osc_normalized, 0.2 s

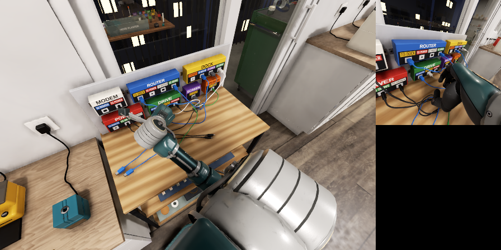R 494 -272 177, 49 -8 -87, 28 -93 24, 10, tips 17 29 106, 18 65 108, 6 43 75, -10 40 66, -21 39 59. Base. Head -46 52. Camera 105 -57 672, 43 -44 -79, -72 -70 0

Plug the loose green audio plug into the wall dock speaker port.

[-0.086, -0.006, -0.053, 0.039, 0.005, 0.217, 0.79, 0.000, 0.000, 0.000, 0.000, 0.000, 0.000, 0.000, 0.000, 0.000, 0.000, 0.000, 0.000, 0.000, 0.000, 0.000, 0.000, 0.000, 0.000, 0.000, 0.000]
